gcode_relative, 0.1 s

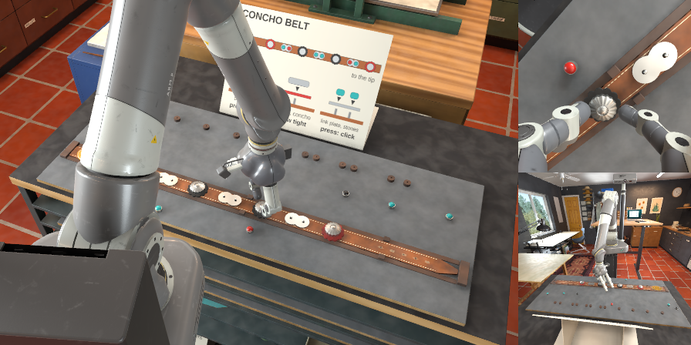R 427 -187 49, 0 0 -100, 89 45 0, 33, tips 0 -29 176, 30 124 157, 0 27 178, -30 125 157. Base. Camera -344 -231 958, 69 5 -73, 7 -100 1

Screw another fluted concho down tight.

G91 G1 X0.0 Y0.0 Z0.0 A0.0 B0.1 C12.4 S33.3
